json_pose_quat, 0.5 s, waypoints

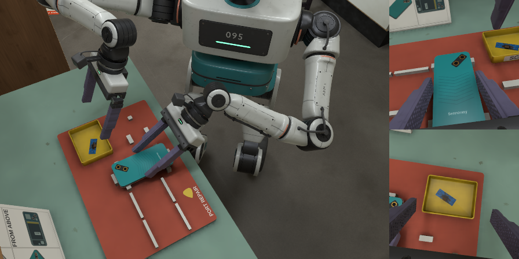R 445 -313 111, 29 -31 -91, -74 -68 0, 127. L 512 -165 47, 55 -61 -56, -74 -67 0, 73. Camera 931 60 870, -55 -12 -83, -23 97 1
{"right": {"position": [0.445, -0.313, 0.111], "rotation": [0.085, 0.894, -0.393, 0.197], "gripper": 0.127}, "left": {"position": [0.512, -0.165, 0.047], "rotation": [0.190, 0.808, -0.358, 0.427], "gripper": 0.073}}

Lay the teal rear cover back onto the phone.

{"left": {"position": [0.511, -0.164, 0.029], "rotation": [0.188, 0.810, -0.359, 0.423], "gripper": 0.063}}
